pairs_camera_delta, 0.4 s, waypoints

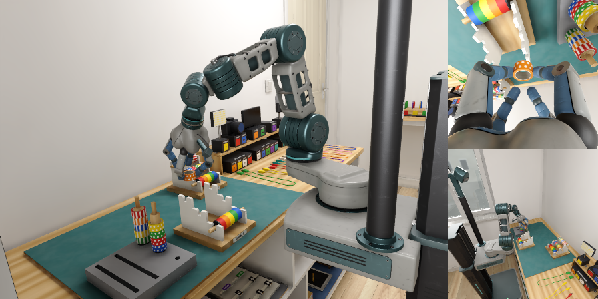R -116 53 928, -18 77 62, -95 -29 8, 42, tips 0 -37 157, 36 0 157, 0 24 154, -22 0 153. Base. Camera 1294, -7 -96 -26

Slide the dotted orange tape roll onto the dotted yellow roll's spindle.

position x=-88 y=+39 z=-119 rotation rx=-1.7 ry=-19.2 rz=-5.0 grip=-14 thumb thumb_x=+0 thumb_y=+6 thumb_z=-2 index index_x=-10 index_y=+0 index_z=-3 middle middle_x=+0 middle_y=+0 middle_z=+0 ring ring_x=+0 ring_y=+0 ring_z=+0 | base forward=+0 left=+0 turn_left=+0.0
